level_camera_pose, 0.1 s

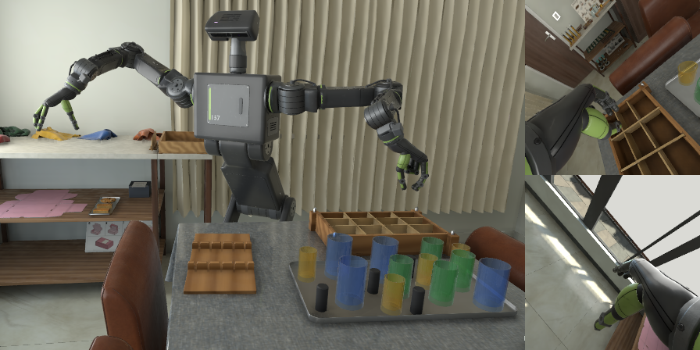R -699 214 1462, 0 100 0, -87 0 -49, 96, tips 15 -12 123, 21 106 124, 4 106 125, -13 107 122, -28 104 102. L 429 297 1158, 0 100 0, -100 0 -6, 18, tips 15 -31 124, 23 -63 125, 6 -63 125, -10 -40 66, -21 -39 60. Base. Camera 1219, 1 24 97, 100 -4 0
R325554615500600500413500451096t500500500i500500500m500500500r500500500l500500500 L607574539500600500400500494018t500500500i500500500m500500500r500500500l500500500 B500500500

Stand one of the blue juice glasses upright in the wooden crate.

R326553615500600500413500451096 L608575539500600500400500494017r500500499l500500499 B504533500
